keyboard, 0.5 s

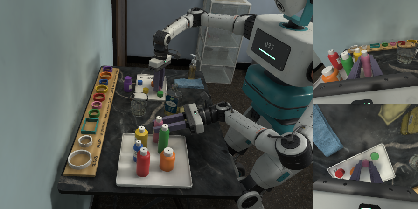R 54 684 1151, 0 100 0, -56 0 -83, 27. L 42 630 776, -96 24 -11, -11 0 99, 31. Base. Camera 710, 4 56 82, 100 -7 0

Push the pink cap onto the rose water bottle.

R> a11 r54 s37 q12 x11 L> a6 r30 w30 e7 x9
